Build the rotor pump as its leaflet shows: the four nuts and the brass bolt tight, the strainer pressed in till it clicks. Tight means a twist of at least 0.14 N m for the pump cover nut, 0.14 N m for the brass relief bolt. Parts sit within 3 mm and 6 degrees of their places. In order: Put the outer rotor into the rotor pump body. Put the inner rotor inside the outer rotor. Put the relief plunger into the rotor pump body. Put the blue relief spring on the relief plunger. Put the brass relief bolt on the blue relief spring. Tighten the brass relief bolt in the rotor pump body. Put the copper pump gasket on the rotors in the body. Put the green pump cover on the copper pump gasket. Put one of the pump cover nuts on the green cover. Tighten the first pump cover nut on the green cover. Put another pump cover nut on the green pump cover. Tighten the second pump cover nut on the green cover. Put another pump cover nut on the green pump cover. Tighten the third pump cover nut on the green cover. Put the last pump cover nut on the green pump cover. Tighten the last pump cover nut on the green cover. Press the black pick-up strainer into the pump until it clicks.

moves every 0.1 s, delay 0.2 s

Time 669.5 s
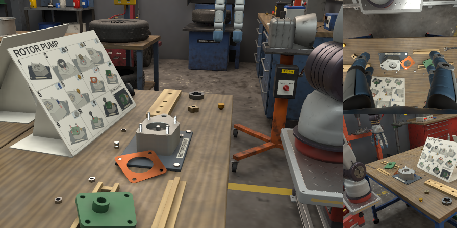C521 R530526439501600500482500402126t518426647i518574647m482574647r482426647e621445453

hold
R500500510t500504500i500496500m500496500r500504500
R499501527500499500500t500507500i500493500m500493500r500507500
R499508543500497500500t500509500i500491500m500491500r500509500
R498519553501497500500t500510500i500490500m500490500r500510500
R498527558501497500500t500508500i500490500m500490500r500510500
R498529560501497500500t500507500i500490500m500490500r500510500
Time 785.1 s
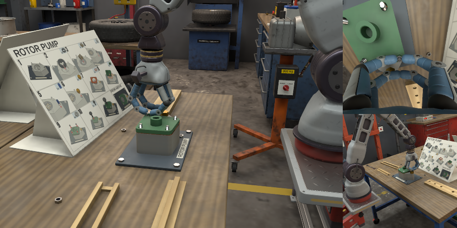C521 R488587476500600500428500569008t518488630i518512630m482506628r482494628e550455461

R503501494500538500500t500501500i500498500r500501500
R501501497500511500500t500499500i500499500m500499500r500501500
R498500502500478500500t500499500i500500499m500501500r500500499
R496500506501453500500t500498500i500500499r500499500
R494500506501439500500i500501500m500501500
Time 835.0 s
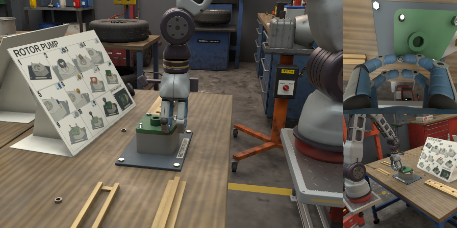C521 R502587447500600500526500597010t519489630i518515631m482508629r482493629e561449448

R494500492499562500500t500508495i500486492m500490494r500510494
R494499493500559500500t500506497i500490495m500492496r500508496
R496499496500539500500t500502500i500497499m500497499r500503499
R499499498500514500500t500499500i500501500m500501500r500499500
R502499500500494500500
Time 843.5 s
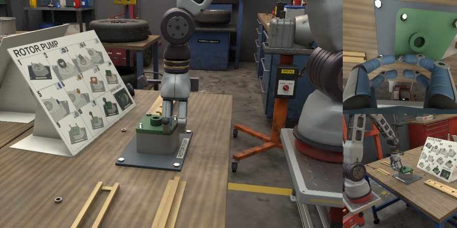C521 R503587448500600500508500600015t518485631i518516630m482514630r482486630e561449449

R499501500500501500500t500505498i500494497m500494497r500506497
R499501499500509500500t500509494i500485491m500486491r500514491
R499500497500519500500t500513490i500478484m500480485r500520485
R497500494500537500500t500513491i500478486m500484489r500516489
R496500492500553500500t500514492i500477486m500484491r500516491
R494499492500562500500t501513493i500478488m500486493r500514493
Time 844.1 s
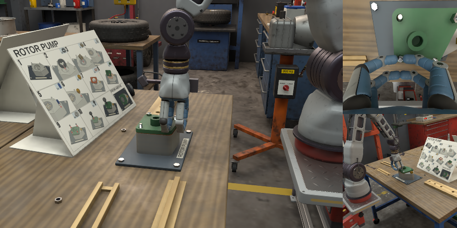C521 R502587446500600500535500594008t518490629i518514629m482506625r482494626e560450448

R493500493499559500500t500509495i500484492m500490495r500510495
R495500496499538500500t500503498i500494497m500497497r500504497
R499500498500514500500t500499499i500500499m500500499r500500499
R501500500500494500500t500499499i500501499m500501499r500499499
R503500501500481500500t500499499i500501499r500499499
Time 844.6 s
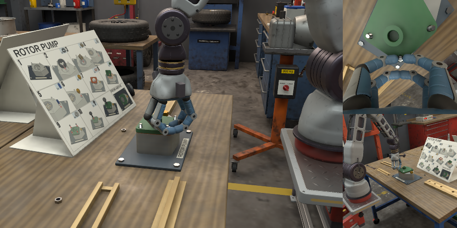C521 R500587444500600500590500543008t518490630i518514631m482506627r482494627e559450447

R504500504500463500500t500498500i500501499m500501499r500499499
R506500506501447500500t500498500i500501499r500499499
R505500508501439500500i500501500
R504500508500441500500t500502501i500501501m500503504r500497504
R502501506500461500500t500502501i500498500r500498504
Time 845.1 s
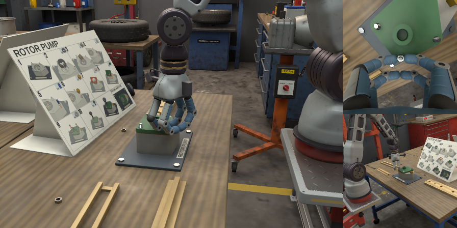C521 R502587446500600500542499591013t518487629i518516629m482508626r482492626e560450448

Rt500507497i500490495m500494498r500506498
R500501499500505500500t500512493i500481489m500484490r500516490
R499500497500519500500r500515490
R498500494500538500500t500511494i500484491m500488493r500512493
R496500493500554500500t500510495i500485493m500490495r500510495
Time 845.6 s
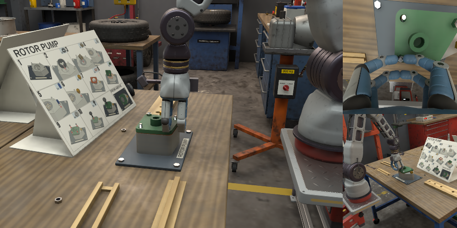C521 R502587447500600500515500599008t518490629i518514629m482506627r482494627e560449448

R494501493499562500500t500508496i500486494m500491496r500509496
R494501494499559500500t500506497i500490495m500494497r500506497
R496501496499538500500t500502499i500497499m500498499r500502499
R499501498500514500500t500500499i500500499m500500499r500500499
R502501500500495500500t500499500i500501500m500500499r500500499
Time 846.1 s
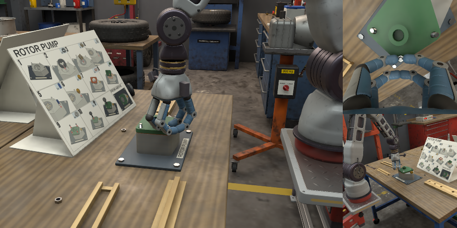C521 R500587444500600500588500548008t518490630i518514630m482505628r482494628e559450447

R503500501500481500500t500499500i500501500m500501499r500500499
R505500504500463500500t500499500i500502500r500499499
R506500506501447500500t500497500i500503500m500502500r500498500
R506500508501439500500i500503500r500498500
R504500508501441500500t500500501i500499501m500502503r500498503
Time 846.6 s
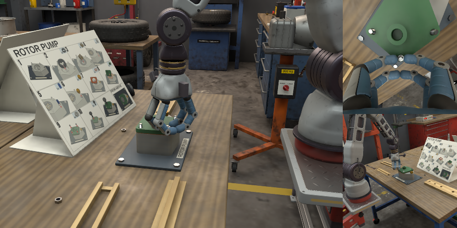C521 R501587445500600500569500573012t518488630i518516630m482507627r482492627e560450448

R502501506500461500500i500496501
R500501502
R500500499500505500500i500495500
R499500497500519500500t500503499i500497499m500497499r500503499
R498500494500538500500t500507496i500490494m500490494r500510494
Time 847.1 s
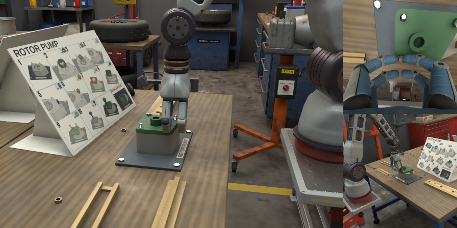C521 R502587447500600500512500599011t518487631i518515631m482510630r482490630e561449448

R496501492499554500500t500511493i500484489m500485490r500515490
R494500492499562500500t500509494i500486491m500489493r500511493
R493500494499559500500t500506497i500490495m500493496r500507496
R496500496500538500500t500502499i500496499m500497499r500503499
R499500498500514500500t500499500i500500501m500501500r500499500
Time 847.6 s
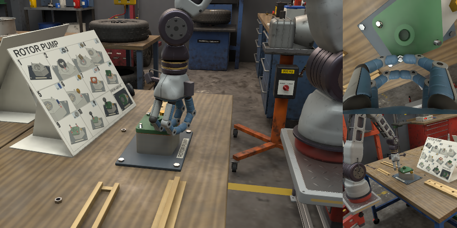C521 R500587444500600500584500555008t518490630i518514630m482506628r482494628e559450447

R502500500500494500500i500501500
R503500502500481500500t500499500i500501500m500501500r500499500
R504500504500463500500t500499500i500501500m500501500r500499500
R506500506501447500500t500497500i500503500m500502500r500498500
R506500508501439500500
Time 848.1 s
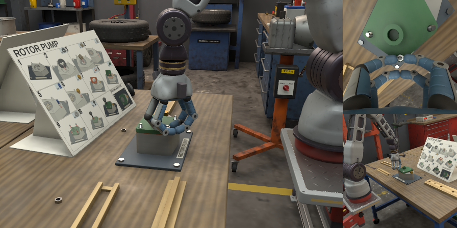C521 R500587444500600500581500558011t518488630i518515631m482507628r482492629e559450447

R504500508501441500500t501502500i500500499m500502502r500498502
R501500506500461500500t501504499i500495498m500498500r500502500
R500500502500485500500t500509496i500486493m500489495r500511495
R500501499500506500500t500502501i500498501m500501501r500499501
R499501497500519500500t500502499i500497499m500498499r500502499
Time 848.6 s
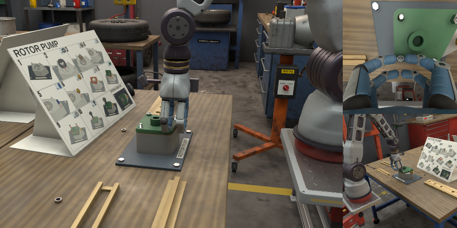C521 R502587448500600500509500600010t519489630i518515630m482508629r482492629e561449449

R498501494500537500500t500503499i500495498r500503499
R496501492499553499500t500504498i500494497m500496498r500505498
R494501492499562500500m500496498
R494501494499560500500t500503499i500495498m500497499r500503499
R496500496500539500500t500501500i500498500m500499500r500501500
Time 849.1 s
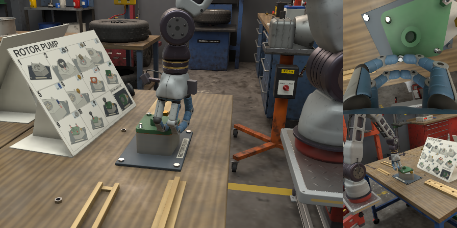C521 R501587445500600500570500571009t518490630i518514630m482506628r482494629e560450447

R499500498500514499500t500499500i500501500m500501500r500499500
R502500500500494500500
R502501501500485500500t500499500i500502500m500501500r500499500
R502500501500488500500t500499500m500501500r500498500
Rt500497500i500503500m500503500r500497500
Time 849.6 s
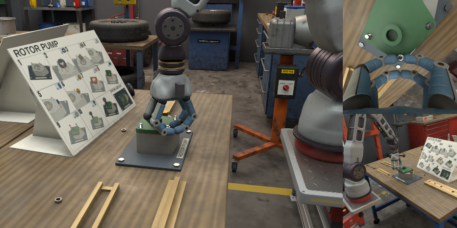C521 R500587444500600500585500552011t518488630i518515630m482508629r482493629e559450447

Ri500502500
Ri500501500m500504500r500497500
R500500501500496500500i500499500m500504501r500496501
R502500503500475500500r500496501
R505500506500452500500i500498501m500503501r500497501
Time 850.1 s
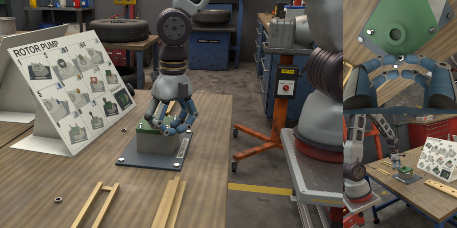C521 R500587444500600500582500557016t518485630i518517630m482512629r482489629e559450447

R505500508500439500500
R504501508501441500500t500502501m500499501r500501501
R502501505501461500500t500505501i500496500m500496501r500504501
R501500502500485500500i500495500r500504500
R499500499500506500500t500501499i500497498m500498498r500502498
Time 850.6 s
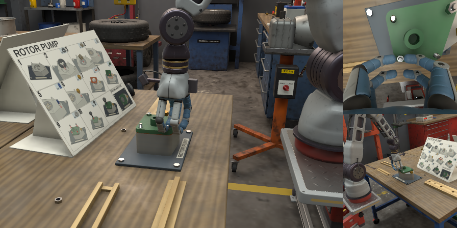C521 R502587447500600500514500599013t518486631i518516631m482514631r482486631e561449448

R499500497500519500500t500505496i500489494m500492494r500509494
R497501494499537500500t500510492i500483489m500486490r500515490
R496500493499553500500t500510493i500482489m500487491r500514491
R494500492499562500500t500511494i500481489m500488494r500511494
R493500493500559500500t500508496i500486493m500492497r500508497
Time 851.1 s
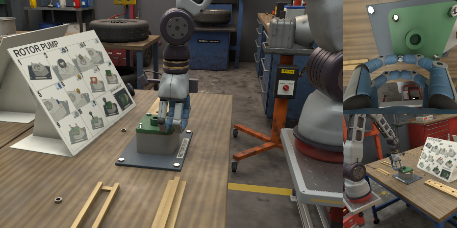C521 R502587446500600500544500590009t518489630i518514630m482506626r482495627e560450448

R495500496500539500500t500503499i500495498m500497499r500503499
R499500498500514500500t500499499i500500499m500500499r500500499
R501500500500494500500i500501500m500501499r500499499
R503500502500481500500t500498500i500501500m500501499
R504500504500463500500i500501499m500501499r500499499
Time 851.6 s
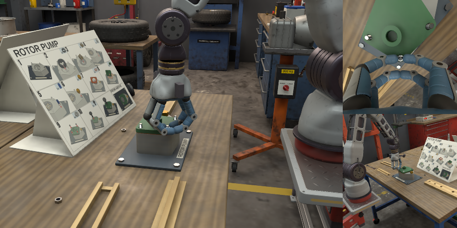C521 R500587444500600500590500545009t518489630i518514631m482507627r482494627e559450447

R506500506500447500500t500498501i500502500m500502500r500499500
R505500508501439500500t500498500i500502500r500499500
R504500508501441500500t500502501i500501500m500503504r500497504
R502501505500461500500t500503500i500497499m500502503r500498503
R501501502500485500500t500508497i500489495m500494498r500506498
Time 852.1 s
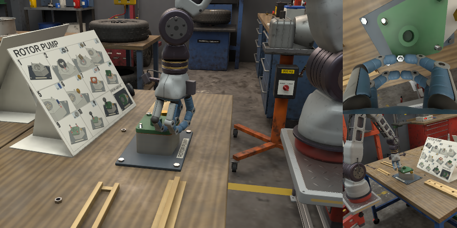C521 R502587447500600500532500595014t518486630i518517630m482509627r482492627e560449448

R500500499500505500500t500502500i500498500m500499501r500499501
R499500497500519500500t500503499i500497499m500498500r500503499
R498500495500538500500t500506496i500491495m500494497r500507496
R496501493500554500500t500508495i500487493m500490494r500511494
R494500493499562500500i500490495m500493496r500507496
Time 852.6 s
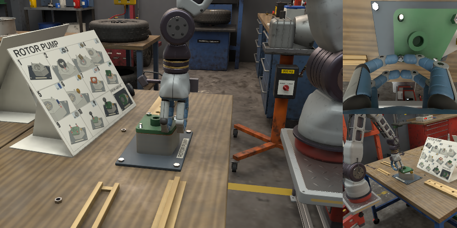C521 R502587447500600500526500597009t519490630i518515630m482508629r482493629e560450448

R494500494499559500500t500506497i500492496m500495497r500505497
R496500496499538500500t500502499i500497499m500498499r500502499
R499500498500514500500t500499500i500501500m500501500r500499500
R502500500500494500500
R503500502500481500500t500499500i500502500m500501500r500499500
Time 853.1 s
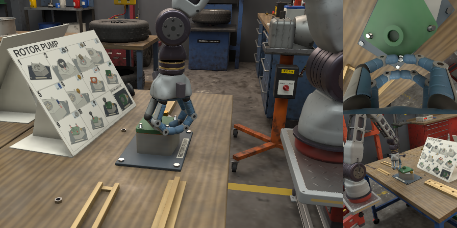C521 R500587444500600500590500544008t519490630i518514630m482507628r482495628e559450447

R505500504500463500500t500499500m500501500r500499500
R506500506501447500500t500497500i500503500m500503500r500497500
R506500508501439500500t500497500i500502500
R504500508501441500500t500501500i500499501m500501502r500497503
R502500505500461500500t500501500i500496501
